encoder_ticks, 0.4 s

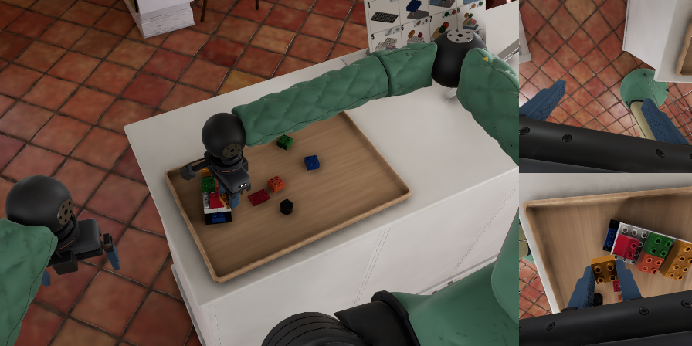R joints 83 4 -97 102 82 -84 -12, 576 258 107, -1 0 -100, 93 35 -1, 30. L joints -53 70 61 137 86 -103 30, 405 559 231, 0 0 -100, 0 -100 0, 110. Torso joints 811. Base. Camera -48 359 1033, 58 -16 -80, -26 -97 1
2996,2096,949,3209,2980,1091,1910,30,1441,2844,2747,3608,3028,877,2386,110,811,0,0,2048

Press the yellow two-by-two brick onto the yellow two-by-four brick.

2992,2087,966,3093,2987,1091,1966,20,1440,2842,2745,3609,3025,880,2385,110,814,0,0,2048
